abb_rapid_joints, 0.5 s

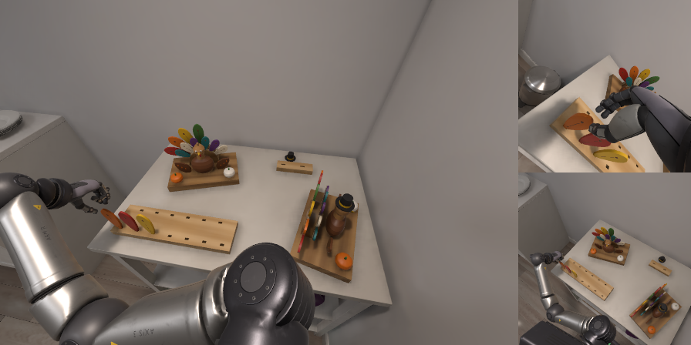R joints 65 -22 -138 77 98 -92 44, 569 -307 999, 0 0 -100, 5 -100 0, 19, tips 12 24 105, 20 55 106, 5 55 105, -8 34 55. Torso joints 780. Base. Head -78 45. Camera 69 -81 1455, 15 -69 -71, -98 -21 0
MoveAbsJ [64.6,-21.8,-137.9,76.8,97.5,-91.8,43.8], vmax, fine, tool0;
g_MoveTo 18.6;
Set_thumb [12.2,23.6,104.6];
Set_index [19.6,54.7,105.7];
Set_middle [4.8,54.9,105.1];
Set_ring [-8.3,33.9,55.2];
Set_torso [779.7];
Set_base [0.0,0.0,0.0];
Set_head [-77.8,45.0];

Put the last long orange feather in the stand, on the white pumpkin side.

MoveAbsJ [60.0,-21.1,-139.0,76.9,100.9,-89.8,45.7], vmax, fine, tool0;
g_MoveTo 18.2;
Set_thumb [12.4,24.2,104.7];
Set_index [19.6,55.6,105.7];
Set_middle [4.8,55.8,105.1];
Set_ring [-8.3,33.8,55.1];
Set_torso [778.3];
Set_base [-0.1,-0.1,0.0];
